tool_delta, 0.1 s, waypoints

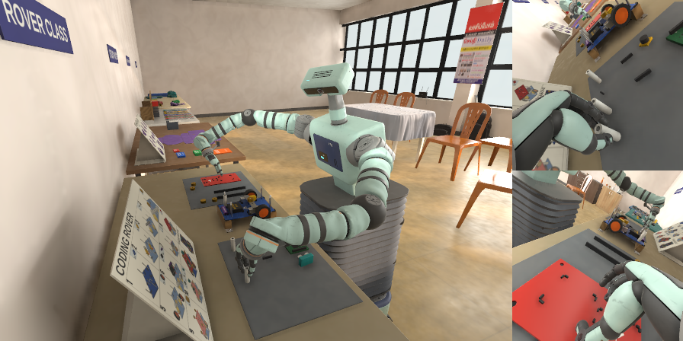R -201 524 1352, 29 95 11, 35 0 -93, 39, tips 13 4 97, 13 74 97, 5 37 63. L -32 522 598, 0 100 0, 57 0 -82, 9, tips 13 -28 104, 20 -50 105, 5 -49 105. Base. Camera 560, 0 35 94, 100 1 0

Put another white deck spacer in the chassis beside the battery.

R500499500500500501499t500500500i500500500m500499499 L500500500500500500491t500497499i500502499m500502499 B500499500
